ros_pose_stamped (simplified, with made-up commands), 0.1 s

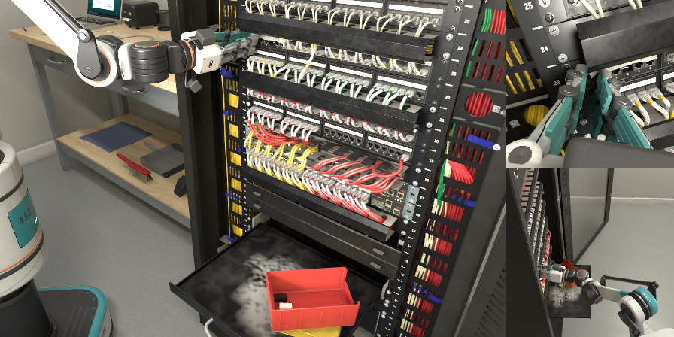R 746 58 586, 82 58 1, 52 -73 -44, 15. Camera 690 -920 810, 6 86 -51, 100 -8 0
pose: {position: {x: 0.7464, y: 0.0577, z: 0.5858}, orientation: {x: -0.702, y: -0.057, z: -0.611, w: 0.361}}
gripper: {position: 0.0147}

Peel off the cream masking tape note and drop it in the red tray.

pose: {position: {x: 0.7491, y: 0.0530, z: 0.5853}, orientation: {x: -0.700, y: -0.110, z: -0.633, w: 0.313}}
gripper: {position: 0.0146}
